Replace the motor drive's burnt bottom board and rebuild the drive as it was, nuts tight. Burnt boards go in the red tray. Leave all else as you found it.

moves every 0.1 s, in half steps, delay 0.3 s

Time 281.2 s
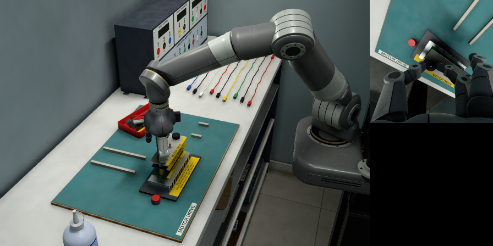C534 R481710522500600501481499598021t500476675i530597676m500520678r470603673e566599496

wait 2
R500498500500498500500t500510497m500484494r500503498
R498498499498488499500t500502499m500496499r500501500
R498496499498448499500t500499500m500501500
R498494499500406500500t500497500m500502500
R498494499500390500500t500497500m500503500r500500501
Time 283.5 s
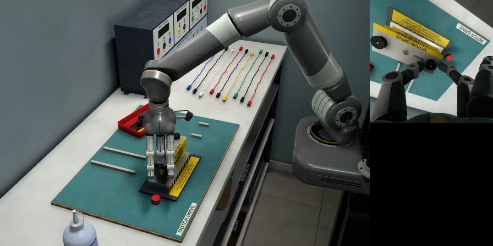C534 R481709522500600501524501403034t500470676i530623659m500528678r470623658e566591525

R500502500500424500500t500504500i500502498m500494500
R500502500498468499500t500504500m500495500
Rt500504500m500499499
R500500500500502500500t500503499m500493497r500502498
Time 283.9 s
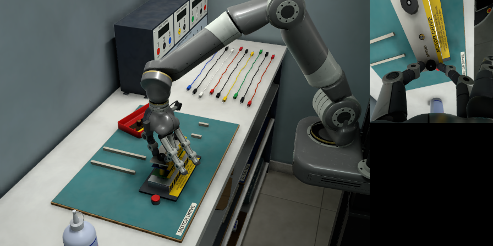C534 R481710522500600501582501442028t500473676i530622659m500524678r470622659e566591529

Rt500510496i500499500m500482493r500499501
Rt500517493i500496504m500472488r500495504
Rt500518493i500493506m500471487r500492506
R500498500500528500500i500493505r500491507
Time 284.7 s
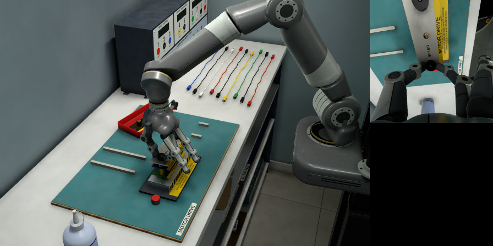C534 R481710522500600500574500433020t500476675i530612667m500520677r470612667e566591528

R500498500500606500500i500494503r500496502
R500498500500606500500i500495503r500498501
R500498500502606501500r500496502
R500498500502604501500i500496502r500495502
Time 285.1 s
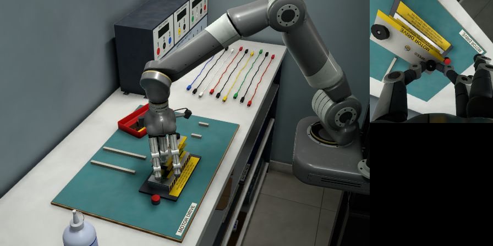C534 R481710522500600500513500401020t500476675i530606671m500520678r470606671e566591524

R500498500500604500500e500504469
R500498500500606500500r500495502
R500498500500606500500i500498501r500495502
R500498500500604500500
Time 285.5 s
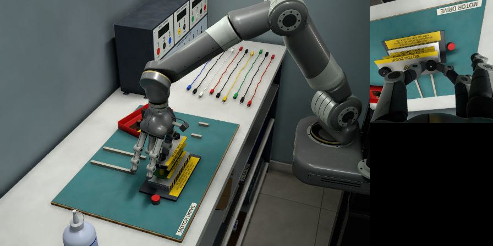C534 R481710522500600500436500423020t500476675i530600674m500520678r470601674e566592519

R500498500500594500500
R500498500500576500500e502506471
R500498500500562500500
R500498500500556500500
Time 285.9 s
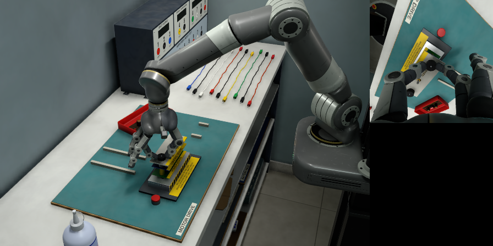C534 R481710522500600500400500501020t500476675i530598675m500520678r470595676e566593511

R500498500500558500500
R500498500500558500500
R500498500500556500500
R500498500500556500500
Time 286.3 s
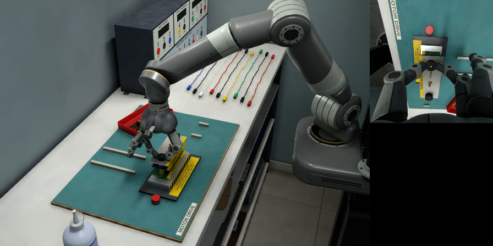C534 R481710522500600500409500541020t500476675i530598676m500520678r470595676e566594507

R500498500500558500500
R500498500500558500500
R500498500500558500500e499512473
R500498500500558500500
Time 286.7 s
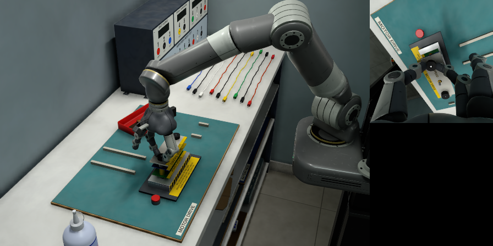C534 R481710522500600500436500576020t500476675i530598676m500520678r470595676e566596503

R500498500500546500500
R500498500500522500500
hold
R500500500
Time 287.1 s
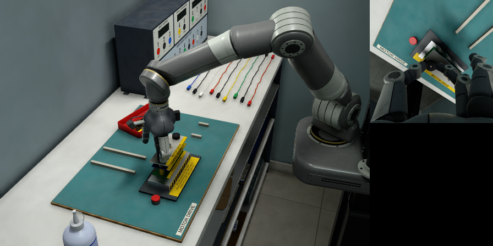C534 R481710522500600500474500597021t500476675i530598676m500520678r470595676e566598498

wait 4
Rt500516494i500499500m500476490
R498498499500492500500t500507497m500489496
R498498499500452500500t500499500i500501500m500500501
R498498499500410500500t500501500i500528481m500496499r500529481
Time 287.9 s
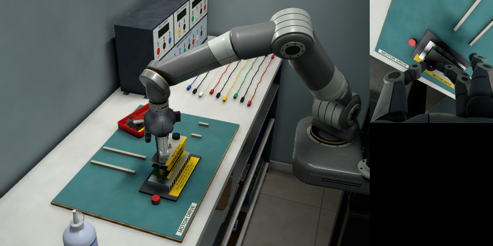C534 R481710522500600500479500598021t500476675i530597676m500520678r470595676e566599497

R500498500498392499500t500509497i500522486m500484494r500524486
R500500500498396499500t500517494i500509494m500473488r500512493
R500500500500432500500t500520493i500492505m500469486r500492505
R501500502i500492506m500472487r500492506
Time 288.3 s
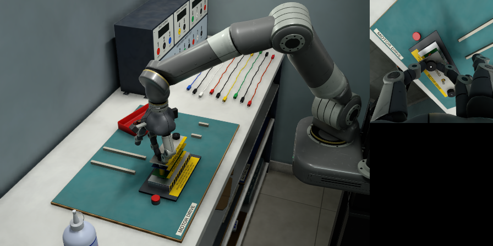C534 R480710522500600500437500578024t500475676i530610668m500522679r470609668e566597501

Ri500492505r500492505
Rt500518493i500492505r500492505
Ri500492505m500473488r500492505
Ri500492505r500492505
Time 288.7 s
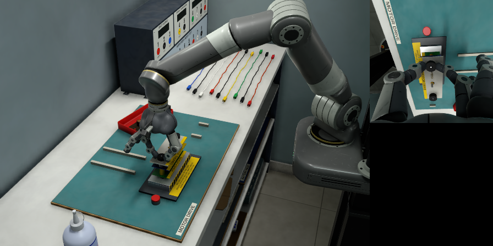C534 R480710522500600500411500546021t500476675i530609669m500520678r470609669e566595507

R501500502500502500500i500494503r500493503
R501500502500522500500
R501500502500544500500e500508477
R501500502500556500500i500497501r500498501
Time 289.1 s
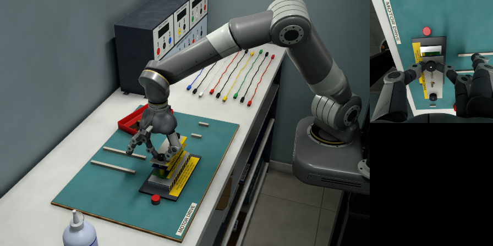C534 R480710522500600500412500547021t500476675i530599675m500520678r470599675e566595507

R503500503500560500500
R505500505501560498500
R507500506501560498500t500516494m500473488
R507500504501562498500
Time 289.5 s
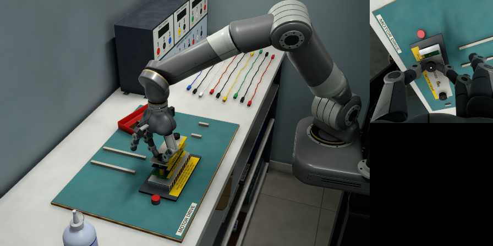C534 R480710522499600499431500572020t500476675i530596676m500520678r470596675e566596503

R509500505500560500500
R510500503500540500500t500515495m500474489r500499500
R502498501500492500500
hold
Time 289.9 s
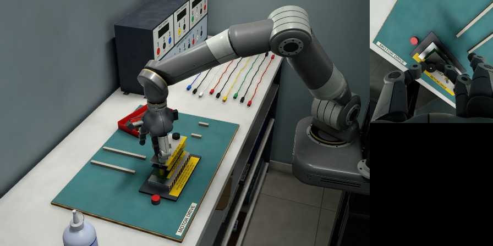C534 R480710522500600500473500596020t500477675i530595676m500520678r470595676e566598498

R500498500500496500500t500516494
hold
hold
Rt500513495m500479491
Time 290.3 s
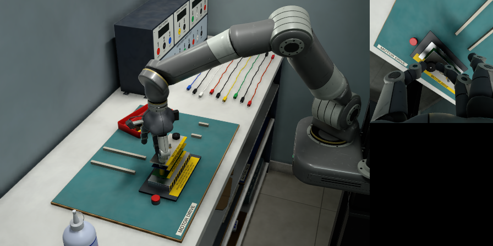C534 R480710522500600499469500595020t500476675i530595676m500520678r470594676e566598499

Rt500505498m500492497
R501496498t500499500m500501500
R501492498
R499482498500496500500t500498500m500501500
R498470493500488500500t500497500m500501499
R495470472500462500500t500492500i500508496m500507499r500509496
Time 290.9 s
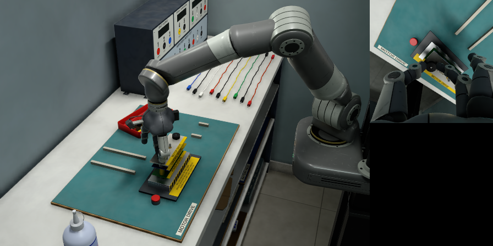C534 R480710522500600500470500595024t500476675i530595676m500522678r470594676e566598499

R489478449500434500500t500494500i500518490m500507500r500516491
R485496436501418498500i500520488r500517491
R485518434501416498500i500518488r500516490
R486552444500430500500i500513490r500513491
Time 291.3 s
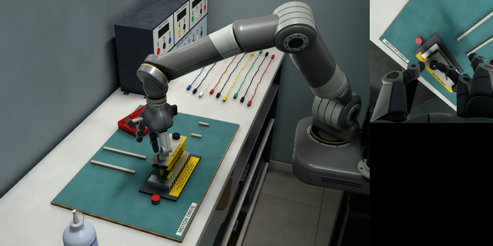C534 R479704517499600499450500587031t500471675i530599674m500526678r470598674e568596500

R490582460499448502500i500509493r500512491e470530481
R496596478499470502500e466534480
R498592491500490500500i500503498
R500570500r500501499
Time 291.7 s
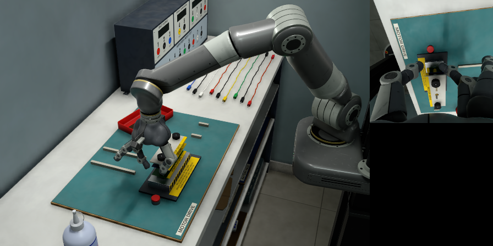C534 R476711504500600500411500545037t500469675i530620660m500529678r470618663e565598500

R501546502
R503522503499500502500
R502504501r500502498
Ri500502498
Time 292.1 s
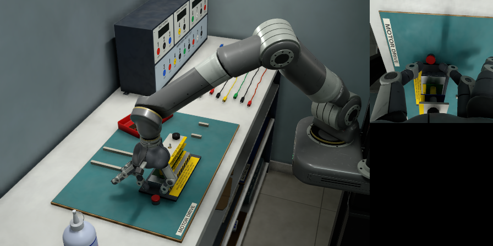C534 R475730502501600500407501537037t500469675i530624658m500529678r470623658e557606496

hold
hold
R500514500
R500530500t500503500i500502498m500496500r500502498
R500536500t500509500m500495500
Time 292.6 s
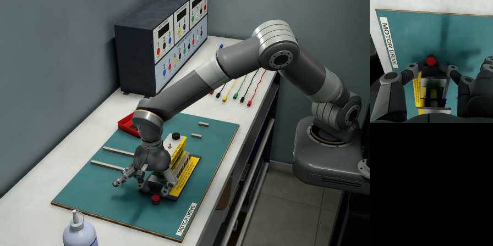C534 R476731502500600500407500537037t500469675i530623659m500529678r470623659e557606497

R500530500t500506500m500495500
R502516501m500495500
Rm500495500
Rt500502500i500502498m500495499r500502498
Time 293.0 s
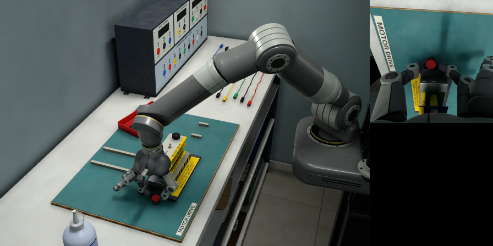C534 R475736502500600500407500537032t500471675i530622659m500526678r470622659e555608496

Rt500506498i500499501m500491496r500499501
Rt500510497i500494505m500486495r500495504
Ri500492507m500487495r500492506
Rt500510497i500491507r500491507
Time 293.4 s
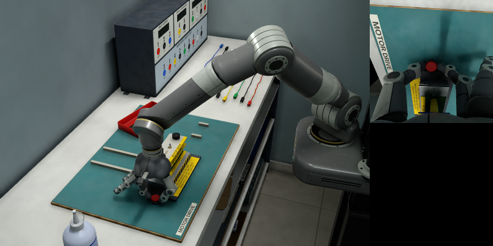C534 R476738502500600500407500537026t500474676i530622660m500523678r470622660e554609496

Ri500492506r500492506
R499492502r500492505
R499478502i500497502r500496502
R500454500r500498501
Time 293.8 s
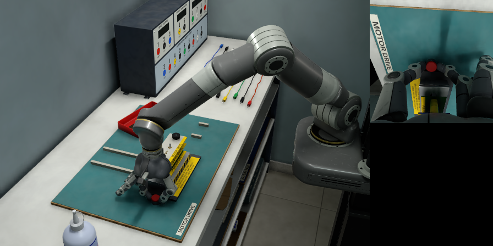C534 R476738502500600500407500537024t500475675i530614666m500522677r470614666e554609496

R500430500r500495503
R500414500i500499500r500493504
R501404502
R504402509500504500500i500498501
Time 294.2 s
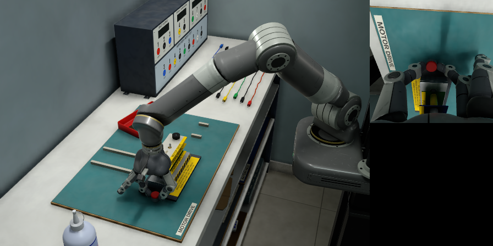C534 R476731502500600500407500537024t500476675i530608670m500523678r470607670e558605497

R507404519500510500500i500494503r500497501e536468512
R513416537501522498500
R518436561501534498500i500495503r500497501
R526460580501542498500i500495502r500496501
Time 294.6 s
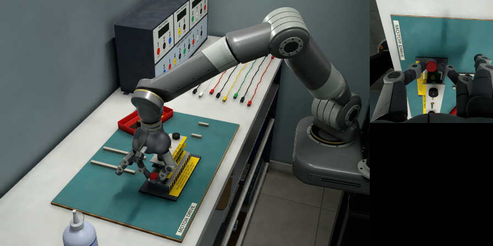C534 R476710504499600500408499539024t500476675i530606671m500523678r470600674e567596501

R529484591498548499500
R530496593498552499500
R529500591501550498500i500496501m500487496
R525500575502540499500
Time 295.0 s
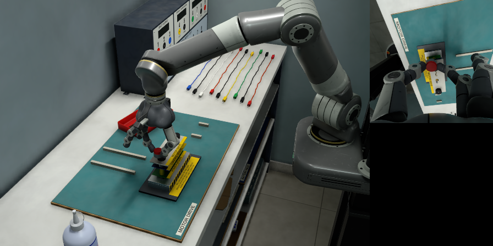C534 R480698516499600500419499559024t500476675i530600674m500523678r470596675e572592505

R517500552502528501500
R508500529500516500500
hold
hold
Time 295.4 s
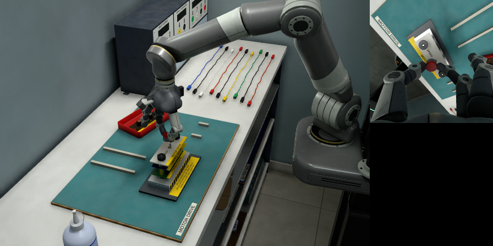C534 R486697535500600500446500584024t500476675i530595676m500523678r470594676e574589510

R500500500
hold
hold
hold
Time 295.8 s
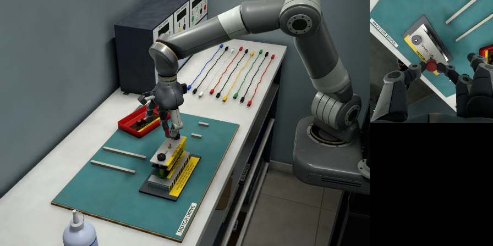C534 R487697539500600499452500588024t500476675i530594676m500523678r470594676e574589510

hold
R501512498
R501526498e489510487
R501536498e485514486
R499538498502502501500e484512491
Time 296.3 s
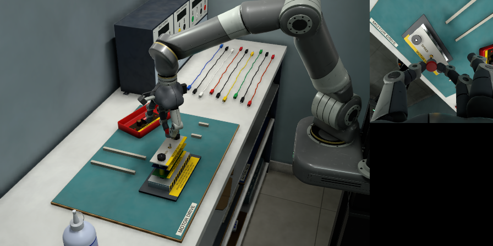C534 R487697539500600500452500587024t500476675i530594676m500523678r470594676e574589510

R500528500e489508495
R501514502500500500500
R502506501
hold
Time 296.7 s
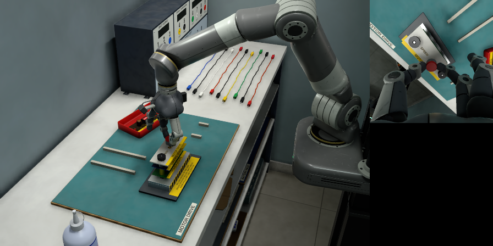C534 R487706538500600500452500588024t500476675i530594676m500523678r470594676e570592508

hold
hold
hold
R500508500t500516494i500504499m500476490r500504499
R502516501t500525489i500505498m500462481
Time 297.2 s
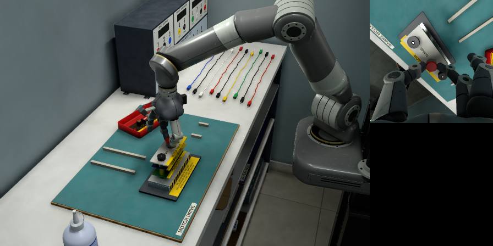C534 R487706538500600500452500588024t500476675i530594676m500523678r470594676e570592508

R501518502t500527488i500502499m500459479r500502500
R500514500i500499501m500459478r500498501
R500516500t500527488i500498501
R500522500i500498501
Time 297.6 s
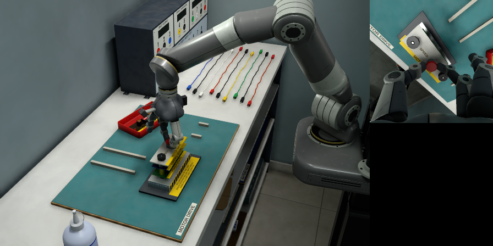C534 R487708538500600500452500588022t500477675i530597675m500522677r470598675e569593508

R500526500i500498501m500459479r500498500
R499528502
R499530502
hold
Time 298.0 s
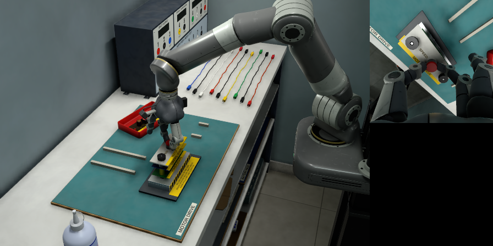C534 R487710538499600500452500588021t500477674i530596676m500522677r470596676e568593507

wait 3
R499520502
R499510502
R500502500
R500496500
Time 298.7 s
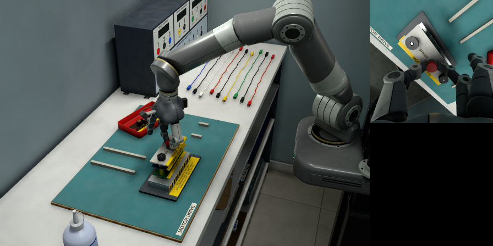C534 R487710538499600500452500588021t500477674i530595676m500522677r470594676e568593508

R500494500
R500492500
hold
hold
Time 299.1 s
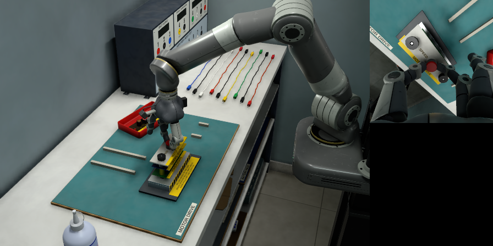C534 R487709538500600500452500588022t500477675i530595676m500522677r470594676e569593508

hold
Rt500521491m500468485
Rt500507498m500488497
Rt500499500m500501500
Rt500498500m500502500
R502490501t500501499m500499499
R502478501t500500499m500499499
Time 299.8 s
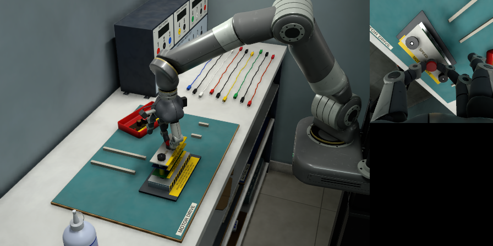C534 R487709538500600500452500588024t500476675i530595676m500523678r470594676e569593508

R502462501t500494500i500507497m500505500r500507497
R504434499500496500500t500485501i500517491m500515501r500515492
R510410494500490500500t500482501i500519489m500518501r500521488
R526402489501472498500i500516489r500519488
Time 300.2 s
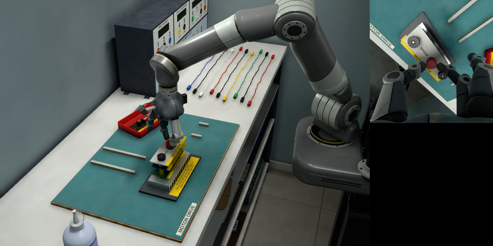C534 R487705538500600500452500588025t500475675i530595676m500523677r470594676e570592508

R543406481501454498500i500513490r500515489
R558422470501436498500t500496500i500510492r500509493
R568436465501426498500i500507494r500506495
R558456470499436498500i500504497
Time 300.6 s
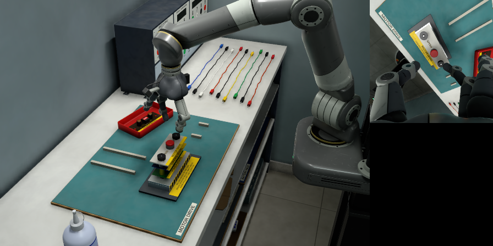C534 R491685537499600500439499579059t500459676i530615665m500540678r470616663e580585513

R538474482499456498500i500502498
R517490490501478496500i500501499r500501499
R505498495
hold
